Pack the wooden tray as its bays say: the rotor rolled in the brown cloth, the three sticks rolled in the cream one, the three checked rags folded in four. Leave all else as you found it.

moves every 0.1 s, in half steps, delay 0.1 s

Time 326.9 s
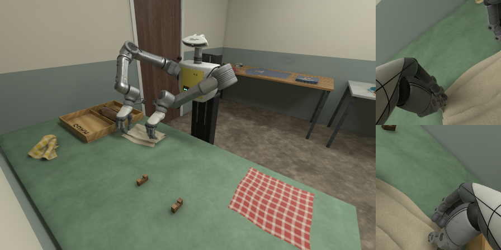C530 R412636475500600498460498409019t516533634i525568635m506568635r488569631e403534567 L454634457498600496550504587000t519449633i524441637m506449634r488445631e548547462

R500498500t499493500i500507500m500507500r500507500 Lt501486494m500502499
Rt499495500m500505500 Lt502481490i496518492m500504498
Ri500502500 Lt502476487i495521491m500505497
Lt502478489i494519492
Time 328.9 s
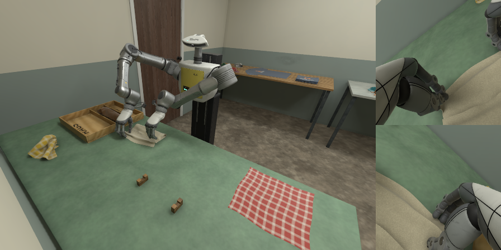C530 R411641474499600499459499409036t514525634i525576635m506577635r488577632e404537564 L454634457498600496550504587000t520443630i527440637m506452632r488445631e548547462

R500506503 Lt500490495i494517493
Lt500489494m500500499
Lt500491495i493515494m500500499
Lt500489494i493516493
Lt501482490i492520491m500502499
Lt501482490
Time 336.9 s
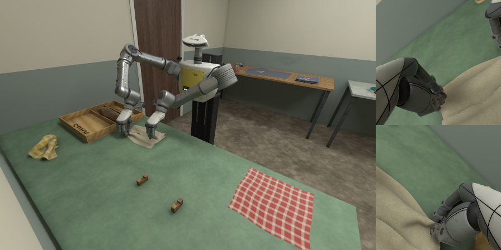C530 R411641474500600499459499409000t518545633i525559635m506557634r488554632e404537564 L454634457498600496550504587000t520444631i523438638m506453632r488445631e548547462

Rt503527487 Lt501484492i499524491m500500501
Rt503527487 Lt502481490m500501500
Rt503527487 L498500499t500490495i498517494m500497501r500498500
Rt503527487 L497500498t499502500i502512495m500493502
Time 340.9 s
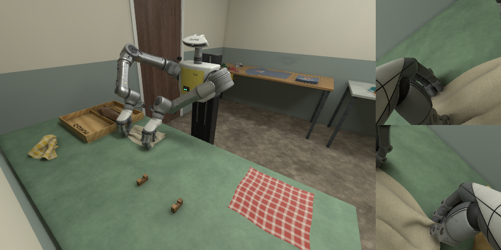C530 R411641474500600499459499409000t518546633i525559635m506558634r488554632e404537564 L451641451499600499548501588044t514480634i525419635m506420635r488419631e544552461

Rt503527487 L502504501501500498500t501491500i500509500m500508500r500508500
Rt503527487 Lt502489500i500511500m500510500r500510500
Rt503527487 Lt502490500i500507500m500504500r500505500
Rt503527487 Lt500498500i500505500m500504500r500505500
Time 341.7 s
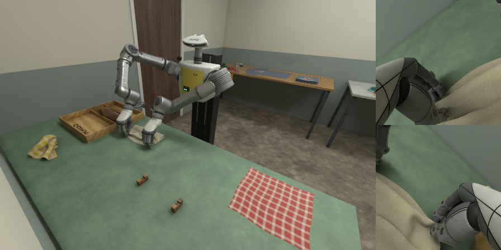C530 R411641474500600499459499409000t518545633i525559635m506558634r488554632e404537564 L451641451499600499548501588019t516468634i525432635m506433635r488432631e544552461

Rt503527487 Lt501483495i499511497m500505499r500506500
Rt503527487 Lt503473489i498516494m500508497
Rt503527487 Lt502476490i498514495m500508497r500504500
Rt503527487 Lt501481491m500505498r500503500
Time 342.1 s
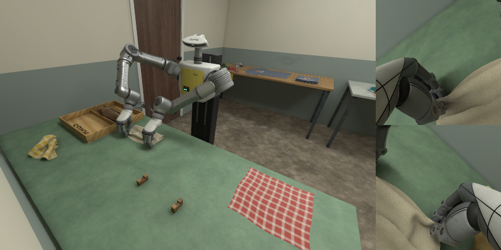C530 R411641474500600499459499409000t518545633i525559635m506558634r488554632e404537564 L451642451499600500548501588000t518455631i524440633m506438633r488438631e544552461

Rt503527487 Lt501481492i498512496m500504499
Rt503527487 Lt501480491i498514495m500505499r500503500
Rt503527487 Lt502480491
Rt503527487 Lt502480491m500506498r500503500
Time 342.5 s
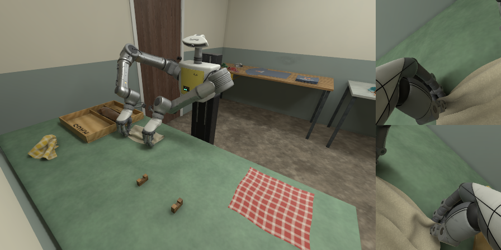C530 R411641474500600499459499409000t518546633i525559635m506558634r488554632e404537564 L451642451499600500548501588000t518455631i524440634m506440633r488441631e544552461

Rt503527487 Lt502478490i498515494
Rt503527487 Lt502478490m499506498
Rt503527487 Lt502477490i498516494r500501500
Rt503527487 Lt502477490m499507497
Rt503527487 Lt502477489r500501500
Rt503527487 Lt502476489i497516493m500507497r500502500
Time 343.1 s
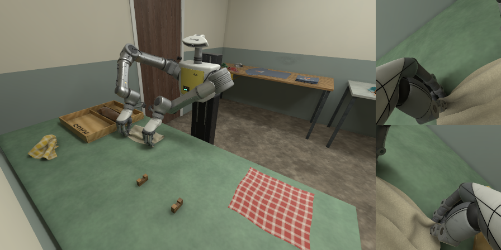C530 R411641474500600499459499409000t518546633i525559635m506558634r488554632e404537564 L451641451499600500548501588000t518455632i525441635m506442634r488445631e544552461

Rt503527487 Lt502476489
R502500504t503527487 L502500504t502476489
R502496504t503527487 L502496504t502476489i497517493
R502492504t503527487 L502492504t502476489
R502488507t503527487m500493497 L504486508t502476489m500507497
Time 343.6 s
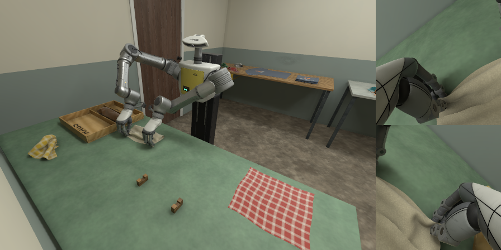C530 R411641474500600499459499409000t518546633i525559635m506558634r488554632e404537564 L451641451500600500548500588000t518455632i527442635m506442634r488446631e544551461

R504484508499500502500t503527487 L504484511497500500500t502476489m500508497r500501500
R505484509496498502500t503527487 L506484512t502476488
R507484513496498502500t503527487 L507484513496502502500t502475488
R508484516t503527487 L508482516t502475488
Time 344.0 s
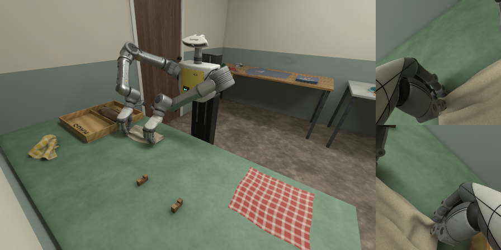C530 R412638475499600498460497409000t518546633i525559635m506557635r488554632e404534565 L452638453499600498549502587000t518454632i528443635m506442635r488447631e545550461

R509484517496500502500t503527487 L510482520496502502500t503475488
R510484520496500502500t503527487e506482505 L511484521496502502500t503475488r500501500
R511486521496498502500t503527487 L511488521496500502500t503475488
R513490520496498502500t503527487 L511490521496500502500t503475488
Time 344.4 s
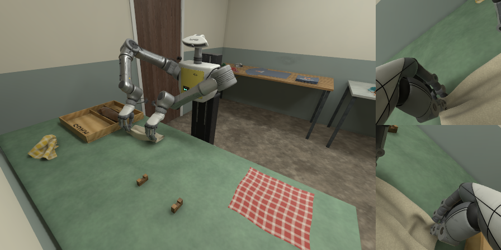C530 R414635479498600495460494409000t518546633i525559635m506557635r488554632e405530568 L454635457497600495550505587000t518454632i528443635m506442635r488447631e547548461

R511494521496500502500t503527487r500499500 L510492523495502504500t503475488
R510496523495500504500t503527487i497483493 L510494520495502504500t503475488i493516493e503498500
R510496523495498504500t503527487 L511496521495502504500t503475488
R510496523493498502500t503527487m500492496 L512496524495502504500t503475488m500509496
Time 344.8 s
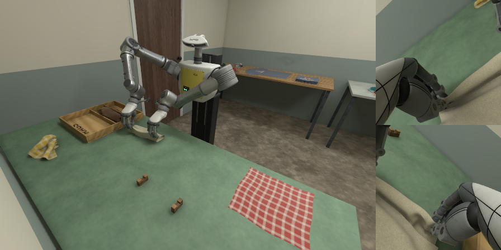C530 R416634483496600491461490408000t518546633i526559635m506558635r488553632e404527570 L456634461495600492550510586000t518454632i525441636m506442635r488448631e549548461

R512498524493500502500t503527487 L512498524493502502500t503475488i498520491
R512498524492500504500t503527487e491504508 L510498523492502504500t502475488
R512498524492498504500t503527487 L510498523492502504500t502475488i495519492m499509496
R513498523492498504500t503527487 L513500523495502504500t503475488i491513494r500501500
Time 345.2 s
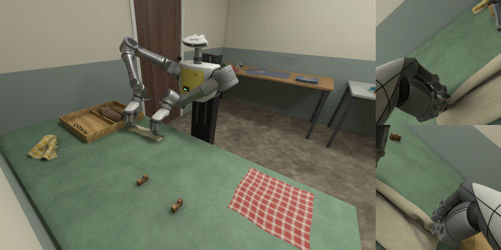C530 R418633487494599485462484409000t518546633i526558635m507557635r488553632e402527574 L458633465492599486551516584000t518454632i530445634m507442635r488448631e549549461

R512498524493500502500t503527487 L513500523495502504500t503475488
R512500524493500502500t503527487 L513500523494502505500t503475488i495517492m499510495
R512500524495500504500t503527487 L510500523494502505500t503475488i496520491e493506500
R510500523495498504500t503527487 L510500523495502504500t502475488
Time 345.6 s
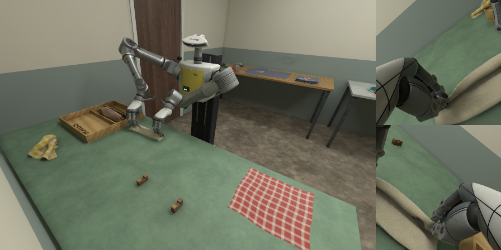C530 R420633492492598480463479410000t518547633i526558635m507558635r488553632e399529577 L460633470488598482552521583000t518453632i529443636m506442635r488449631e550551460

R511502521493498502500t503527487 L510500523495502504500t503475488i492515493
R513504523493500502500t503527487 L511502521495502504500t503475488
R510504523493500502500t503527487 L510502523495502504500t503475488i492515493m499510495
R510502523495498504500t503527486 L512504524493502502500t503475488
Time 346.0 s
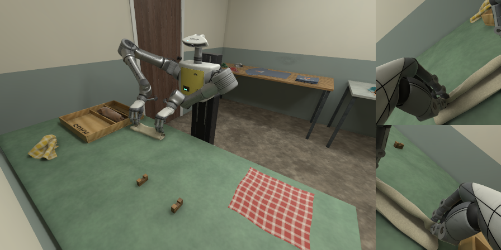C530 R422634496490596476464474410000t518547633i526558635m507558635r488553632e396531579 L462633474485596478552526581000t518453632i529444635m506442636r488449631e549552460

R510504523495498504500t503527486 L512506524493502502500t503475488m500511495
R511504521493500502500t503527486 L510504520496502502500t503475488i493517492
Rt503527487 L506502512499502502500t503475488
Rt503527487 Lt503475488
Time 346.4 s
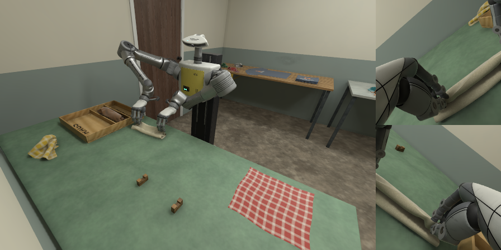C530 R424635500489595471465469411000t518547633i526558635m507558635r488553632e393534581 L464634478483595475553530579000t518453633i528443636m507442636r488449631e547555460

Rt503527487 Lt503475488
Rt503527486r500499500 Lt503475487
Rt503527486 Lt503475487
R502498504t503527486 L502498504t503475487
R505498509t503527487 L504498508t503475488
R507500513t503527487 L507500513t503475488e493498502
